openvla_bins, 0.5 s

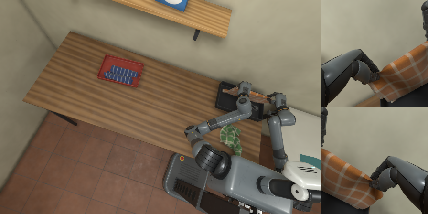R 751 -69 1100, -2 -21 98, 31 -93 -19, 0, tips 16 34 124, 24 50 125, 6 51 125, -14 43 56. L 562 -131 1098, 15 -15 98, -30 93 19, 0, tips 16 -35 125, 24 -51 125, 6 -51 125, -14 -43 56. Base. Camera 1146, 11 -33 -94

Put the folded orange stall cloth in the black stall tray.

119 158 142 108 121 128 0 128 128 128 128 128 128 128 128 128 128 128 128 118 158 142 108 121 128 0 128 128 128 128 128 128 128 128 128 128 128 128 128 128 128
